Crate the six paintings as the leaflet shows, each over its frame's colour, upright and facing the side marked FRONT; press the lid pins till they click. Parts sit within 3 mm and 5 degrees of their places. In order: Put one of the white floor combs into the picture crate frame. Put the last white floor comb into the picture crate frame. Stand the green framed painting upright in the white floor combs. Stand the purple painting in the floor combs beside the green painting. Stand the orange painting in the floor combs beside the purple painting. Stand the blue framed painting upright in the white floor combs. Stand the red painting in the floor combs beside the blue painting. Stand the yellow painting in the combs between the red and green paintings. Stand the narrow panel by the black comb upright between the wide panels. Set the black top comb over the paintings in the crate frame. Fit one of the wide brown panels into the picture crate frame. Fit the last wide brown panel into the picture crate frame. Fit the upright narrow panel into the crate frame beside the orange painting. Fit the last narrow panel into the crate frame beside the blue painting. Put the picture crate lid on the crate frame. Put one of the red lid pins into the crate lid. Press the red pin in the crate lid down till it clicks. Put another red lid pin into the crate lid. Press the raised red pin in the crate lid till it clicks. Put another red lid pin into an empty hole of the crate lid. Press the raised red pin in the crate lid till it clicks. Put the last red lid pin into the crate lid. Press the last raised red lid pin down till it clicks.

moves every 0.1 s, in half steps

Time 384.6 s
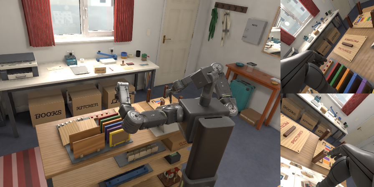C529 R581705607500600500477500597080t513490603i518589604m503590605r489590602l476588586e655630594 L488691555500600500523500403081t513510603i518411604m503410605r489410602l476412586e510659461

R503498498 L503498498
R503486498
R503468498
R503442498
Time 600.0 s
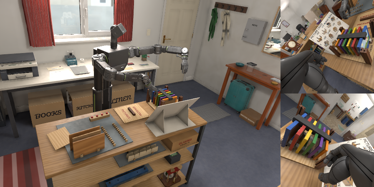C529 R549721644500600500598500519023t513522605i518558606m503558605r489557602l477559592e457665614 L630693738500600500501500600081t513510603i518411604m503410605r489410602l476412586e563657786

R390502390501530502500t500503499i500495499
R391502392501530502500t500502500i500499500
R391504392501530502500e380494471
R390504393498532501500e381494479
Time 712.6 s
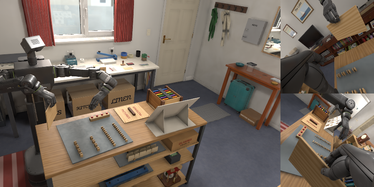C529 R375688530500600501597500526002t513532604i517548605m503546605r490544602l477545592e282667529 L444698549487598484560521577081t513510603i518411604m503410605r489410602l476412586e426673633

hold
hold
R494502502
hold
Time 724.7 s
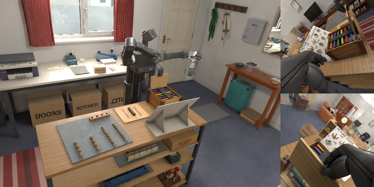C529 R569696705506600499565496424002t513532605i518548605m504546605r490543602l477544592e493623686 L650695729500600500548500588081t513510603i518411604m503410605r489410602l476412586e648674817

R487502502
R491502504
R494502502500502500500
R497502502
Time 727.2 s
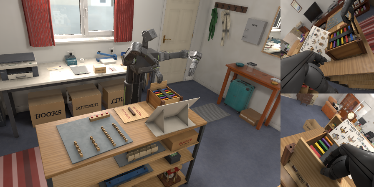C529 R571717706499600501566501425002t513532605i518548605m504546605r490543602l477544592e506630682 L650695729500600500548500588081t513510603i518411604m503410605r489410602l476412586e648674817

R495594503
R495568503
R495546503e524522496
hold
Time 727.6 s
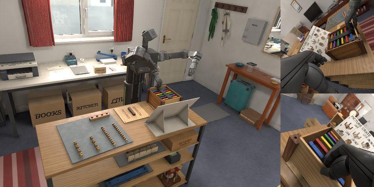C529 R570728706499600501566501425002t514532605i518548605m504546605r490543602l477544592e514638680 L650695729500600500548500588081t513510603i518411604m503410605r489410602l476412586e648674817

R497512502t500508497r499500500
hold
hold
hold
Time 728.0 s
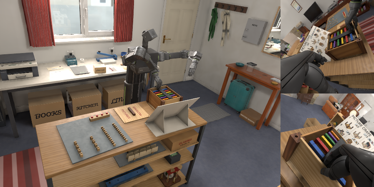C529 R570729706499600501566501425002t513532604i518548605m504546605r489543602l477544592e515638680 L650695729500600500548500588081t513510603i518411604m503410605r489410602l476412586e648674817

R495502503t500506498i500496499
R493502504t500502500i500499500m500499500
Rt500499500i500501500m500501500r500501500l500501500
R495498503t500498500m500501500r500501500l500502500
R494486502t500498500i500501500m500502500r500502500l500503500
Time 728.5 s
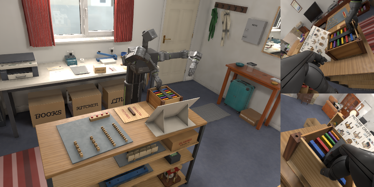C529 R570729706499600501566501425005t513531605i518550605m504548605r489545602l477545592e515638680 L650695729500600500548500588081t513510603i518411604m503410605r489410602l476412586e648674817

R493472497500498500500t500497500i500502500m500502500r500503500l500503500
R487460477500490500500m500502499e434488479
R480458451500482500500t500497500m500502500r500506500l500506500e399498463
R467470416500470500500i500499500m500502500l500506500e362510454
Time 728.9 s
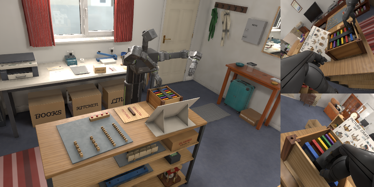C529 R568723702499600501571502429010t513528605i518552605m504550605r489549602l477550592e507637678 L650695729500600500548500588081t513510603i518411604m503410605r489410602l476412586e648674817

R456482388499462498500i500499500e340516459
R445492376499454498500r501502500e324534464
R441498374499450498500t500498500i500502500m500503500r501503500l500503500e320560469
R436500380499448498500t499492500i500508500m500508500r500508500l500508500e327582479
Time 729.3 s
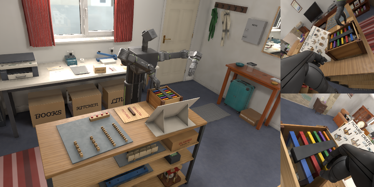C529 R560721683499600501586502449013t513526605i518552605m504552605r490553602l477554592e481642671 L649695729500600500548500588081t513510603i518411604m503410605r489410602l476412586e648674817

R432502382499448498500t499487500i500514500m500513500r500512500l499513500e337592492
R427504388499448498500t500486500i500514500m500514500r500512500l500514500e357592505
R424506394499448498500r500510500l500509500e381578515
R419510402496448498500
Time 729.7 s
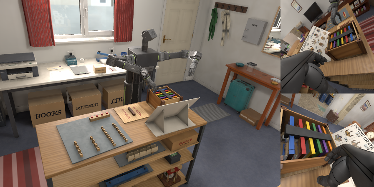C529 R549721665499600502597502475042t513512605i518567605m504567605r489567602l477569592e457657670 L649695729500600500548500588081t513510603i518411604m503410605r489410602l476412586e648674818

R418512410496448498500
R414516420497448499500
R410522428499448498500
R408528436499446498500
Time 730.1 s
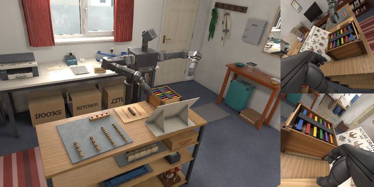C529 R536724652499600500600501502043t513511605i518567605m504568605r489568602l477569592e445666674 L649695729500600500548500588081t513510603i518411604m503410605r489410602l476412586e648674817

R403536444499446498500
R401546450499446498500e476532511
R399558459499448498500e484526508
R402576466500450500500
